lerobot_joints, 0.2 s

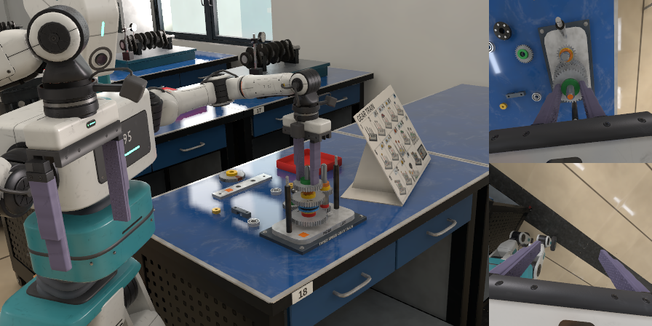R joints -3 121 33 101 -52 108 -153, 333 -384 398, 0 0 -100, 0 -100 0, 128. L joints 75 79 -66 103 -91 100 85, 407 444 158, 0 0 -100, 88 -47 0, 40. Torso joints 356. Base. Camera 769 -944 731, -34 88 -34, 94 34 -6
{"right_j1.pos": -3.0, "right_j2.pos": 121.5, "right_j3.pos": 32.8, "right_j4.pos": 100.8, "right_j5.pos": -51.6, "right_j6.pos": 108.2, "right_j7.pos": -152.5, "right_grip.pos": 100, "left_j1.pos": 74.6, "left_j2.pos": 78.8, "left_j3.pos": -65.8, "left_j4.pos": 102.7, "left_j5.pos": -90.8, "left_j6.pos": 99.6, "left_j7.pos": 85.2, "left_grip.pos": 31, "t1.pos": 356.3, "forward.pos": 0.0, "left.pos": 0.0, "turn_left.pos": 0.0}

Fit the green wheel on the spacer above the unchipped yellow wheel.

{"right_j1.pos": -2.9, "right_j2.pos": 121.4, "right_j3.pos": 32.7, "right_j4.pos": 100.8, "right_j5.pos": -51.7, "right_j6.pos": 108.2, "right_j7.pos": -152.6, "right_grip.pos": 100, "left_j1.pos": 73.9, "left_j2.pos": 78.8, "left_j3.pos": -66.0, "left_j4.pos": 102.8, "left_j5.pos": -91.2, "left_j6.pos": 98.7, "left_j7.pos": 85.3, "left_grip.pos": 22, "t1.pos": 356.4, "forward.pos": -0.2, "left.pos": 0.0, "turn_left.pos": 0.0}
